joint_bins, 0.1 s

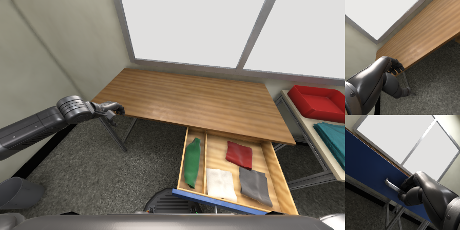R joints -36 43 -68 95 76 98 -46, 57 -254 759, 72 -17 -67, 66 -14 74, 0, tips 15 40 124, 21 53 125, 4 54 124, -12 58 121, -28 56 109. L joints 50 71 -56 124 50 -61 44, 438 272 994, 8 -2 -100, -97 21 -9, 56, tips 15 -11 125, 21 -82 125, 4 -83 126, -13 -83 121, -27 -85 109. Torso joints 357. Base. Head 0 49. Camera 68 1 1446, 66 0 -75, 0 -100 0

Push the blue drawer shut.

129 129 129 130 130 126 127 0 128 128 128 128 128 128 128 128 128 128 128 128 128 128 128 128 128 128 128 128 128 128 149 128 128 128 128 128 128 128 128 128 128 128 128 128 128 128 128 128 128 128 128 128
